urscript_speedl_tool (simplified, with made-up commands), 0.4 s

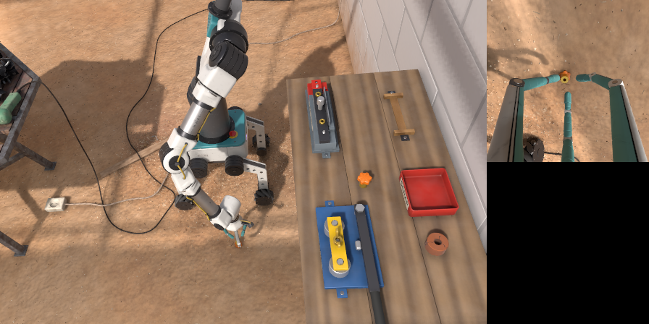R -216 1768 884, 0 100 0, -74 0 -67, 40, tips 0 -26 200, 23 13 199, -23 13 199. Base. Camera 1865, -9 80 60, 99 11 0

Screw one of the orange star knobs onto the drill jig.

speedl(in_tool([-0.027, -0.005, 0.106, 0.00, 0.00, 0.00]), a=5)
rq_move(198)
set_thumb([0.000, 0.000, 0.000])
set_index([0.000, 0.000, 0.000])
set_middle([0.000, 0.000, 0.000])
set_base([0.000, 0.000, 0.000])
